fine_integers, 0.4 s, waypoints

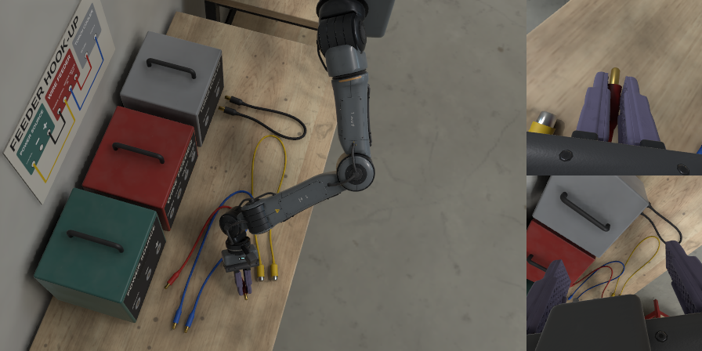R 454 59 552, 2 13 -99, -81 -57 -9, 94. L 247 771 50, -17 71 -68, 95 30 8, 14. Base. Camera 203 1256 1913, 1 -41 -91, -100 -6 2
45413,5931,55181,-26837,13835,613,9400,24666,77106,5028,-14020,-19879,-7039,1417,0,0,0

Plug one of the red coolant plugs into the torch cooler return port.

45429,5957,55201,-26831,13831,618,9400,26547,77163,2919,-15962,-18797,-6661,0,4,0,-1
